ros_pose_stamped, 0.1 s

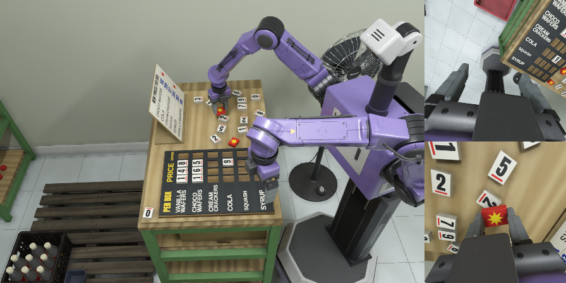R 376 -557 76, 0 -1 -100, 100 4 0, 43. L 500 100 404, 0 0 -100, 0 -100 0, 94. Base. Camera 801 624 1262, -20 -63 -75, -93 35 -5
right_pose: {position: {x: 0.3763, y: -0.5570, z: 0.0762}, orientation: {x: 0.693, y: 0.721, z: -0.002, w: 0.002}}
right_gripper: {position: 0.0428}
left_pose: {position: {x: 0.4997, y: 0.1002, z: 0.4039}, orientation: {x: 1.000, y: 0.000, z: 0.001, w: 0.000}}
left_gripper: {position: 0.0940}
base: {forward: 0.0000, left: 0.0000, turn_left: 0.000}

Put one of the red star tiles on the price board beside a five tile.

right_pose: {position: {x: 0.4249, y: -0.5062, z: 0.0830}, orientation: {x: 0.729, y: 0.684, z: 0.002, w: 0.001}}
right_gripper: {position: 0.0328}
left_pose: {position: {x: 0.5001, y: 0.1001, z: 0.4037}, orientation: {x: 1.000, y: 0.000, z: 0.000, w: 0.000}}
